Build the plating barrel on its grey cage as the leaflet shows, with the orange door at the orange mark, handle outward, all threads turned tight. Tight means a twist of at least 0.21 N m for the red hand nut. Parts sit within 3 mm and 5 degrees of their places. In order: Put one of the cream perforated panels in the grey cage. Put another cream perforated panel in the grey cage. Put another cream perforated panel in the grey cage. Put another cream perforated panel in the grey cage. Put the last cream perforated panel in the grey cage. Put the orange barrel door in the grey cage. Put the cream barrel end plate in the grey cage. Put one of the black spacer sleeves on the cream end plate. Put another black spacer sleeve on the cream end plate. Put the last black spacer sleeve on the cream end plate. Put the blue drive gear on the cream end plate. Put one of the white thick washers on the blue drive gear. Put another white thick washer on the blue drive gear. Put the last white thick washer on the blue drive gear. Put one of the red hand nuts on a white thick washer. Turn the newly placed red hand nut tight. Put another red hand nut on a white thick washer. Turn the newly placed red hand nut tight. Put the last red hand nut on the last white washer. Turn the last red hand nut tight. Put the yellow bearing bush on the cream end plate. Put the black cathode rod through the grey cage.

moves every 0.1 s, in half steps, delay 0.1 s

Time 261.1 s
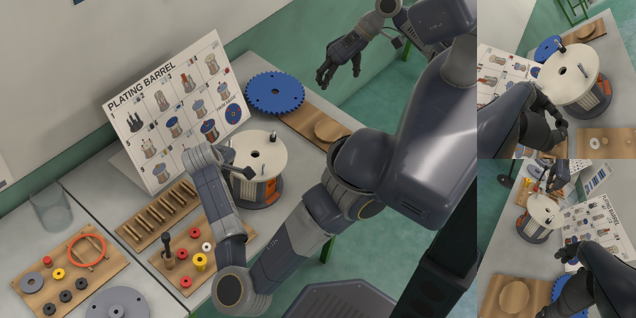C552 R571775535500600500409500459092t515494625i524600625m506600625r490540566l478539560e651760516 L493793466500600500469500405005t515468624i516441626m507456564r490459557l478459552e501753368

L511442585
L510446581
L511458572
L508488548
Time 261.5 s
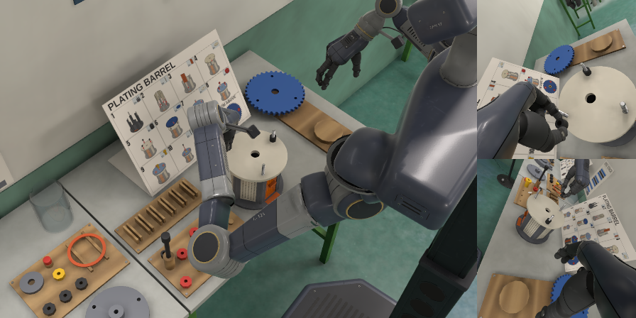C552 R571775536500600500409500459092t515494625i524600625m506600625r490540566l478539560e651760516 L495781485500600500469500405005t515468624i516441626m507455563r490458556l478459551e490745385

L505516522
L501518504
hold
hold
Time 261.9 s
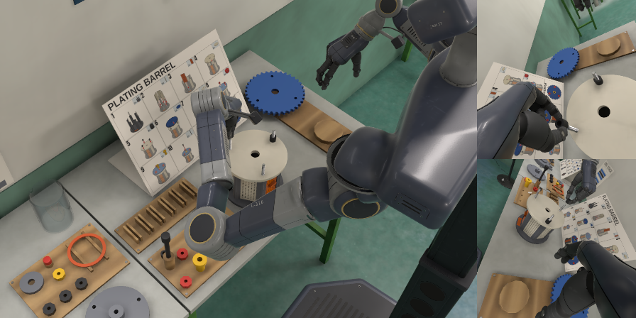C552 R571775536500600500409500459092t515494625i524600625m506600625r490540566l478539560e652760516 L496781492500600500470500405005t515468624i516441626m507455563r490458556l478459551e489744392

L501500497
hold
L501506497
L501512497501500497500
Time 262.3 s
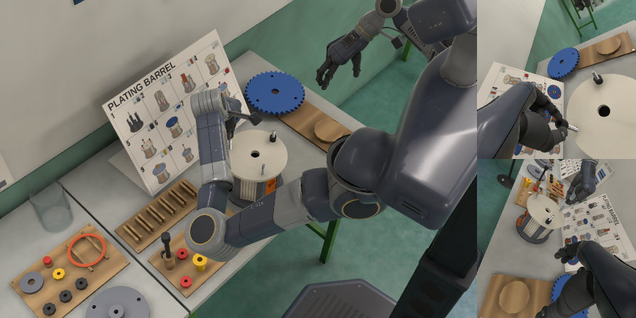C552 R571775536500600500409500459092t515494625i524600625m506600625r490540566l478539560e651760516 L496782492500600501470501405005t515468624i516441626m507455563r490458556l478459551e489745392

L499512498
L501508497
L501508497
L501506497
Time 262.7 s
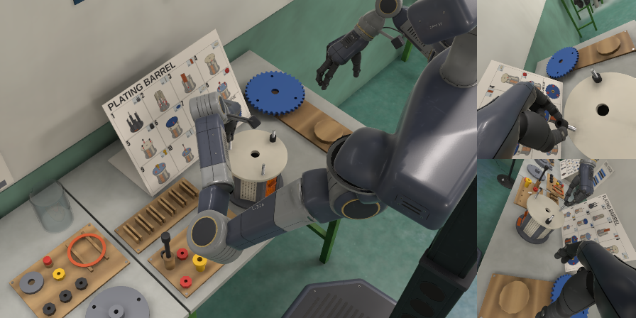C552 R571775535500600500409500459092t515494625i524600625m506600625r490540566l478539560e651760516 L496784492501600501470501405005t515468624i516441626m507455563r490458556l478459551e490746391

L501504497
hold
hold
hold
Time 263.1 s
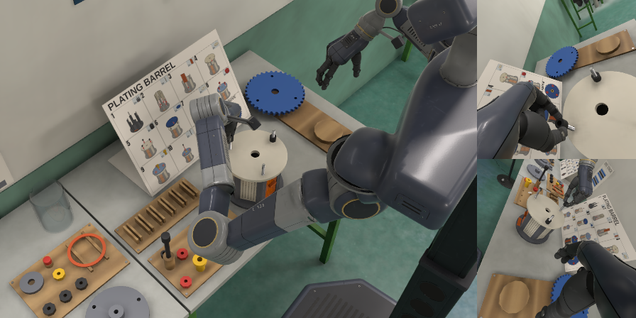C552 R571775536500600500409500459092t515494625i524600625m506600625r490540566l478539560e651760516 L496785492501600501470501405005t515468624i516441626m507455563r490458556l478459551e491747391

L500512500e498498501
L500528500
L501532497
L501530497501502497500
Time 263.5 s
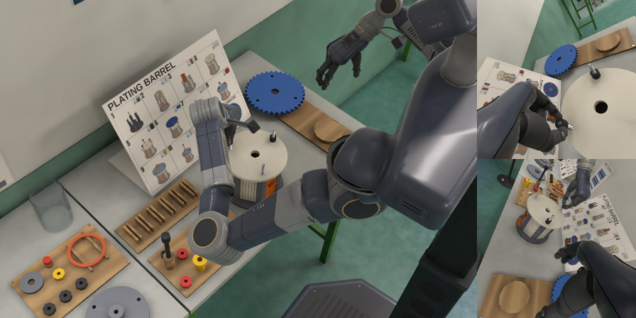C552 R571775535500600500409500459092t515494625i524600625m506600625r490540566l478539560e651760516 L496788492501600501470501405005t515468624i516441626m507455563r490458556l478459551e491747391

L501524497
L501516497500500500500
L501508497
hold
